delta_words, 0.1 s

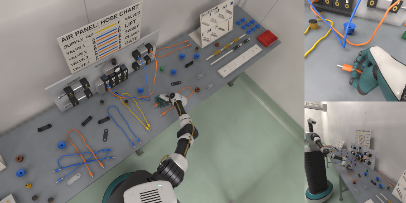R 206 1445 665, -39 90 -21, -49 0 87, 0, tips 18 36 105, 21 54 107, 6 43 71, -10 40 63, -21 39 57. Base. Camera 2301, 10 90 43, 99 -11 0

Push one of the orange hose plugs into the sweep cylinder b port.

R up 8t501505498i499494496m500500498r500500498l501501498 B500500500
